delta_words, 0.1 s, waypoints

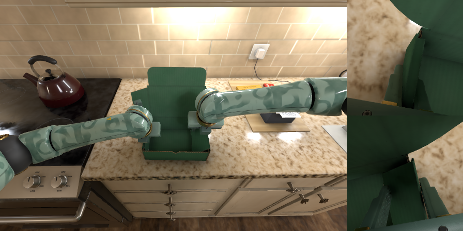R 106 451 368, 2 92 38, 100 -1 -3, 43. L -101 488 370, 1 88 47, 100 0 -2, 9. Base. Head 0 46. Camera 511, 0 72 70, 100 0 0

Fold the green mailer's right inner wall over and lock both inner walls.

R right 5 down 13 near 1 tipright 3 close 6 L right 1 down 4 tipaway 1 close 5 B500500500 E502500
